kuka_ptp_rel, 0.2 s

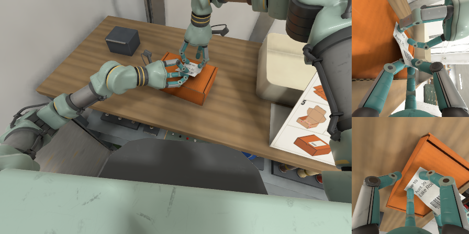R joints 102 3 -117 58 -92 89 43, 604 -21 931, 0 0 -100, -94 35 0, 43, tips 0 -30 146, 26 14 146, -25 14 146. L joints 40 40 -51 120 -136 44 7, 510 16 948, 48 -82 -32, 39 -14 91, 0, tips 0 10 146, 5 -1 146, -6 -1 146. Torso joints 341. Base. Head 5 60. Camera 91 8 1358, 50 5 -87, 9 -100 0

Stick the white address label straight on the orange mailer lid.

R: PTP_REL {A1 -0.02, A2 -0.01, A3 -0.02, A4 -0.22, A5 0.03, A6 0.08, A7 -0.23}
R: GRIP(44.9)
L: SET_thumb({thumb_x 0.0, thumb_y 6.1, thumb_z 4.0})
L: SET_index({index_x 8.2, index_y -4.6, index_z 7.2})
L: SET_middle({middle_x -7.7, middle_y -3.8, middle_z 6.6})
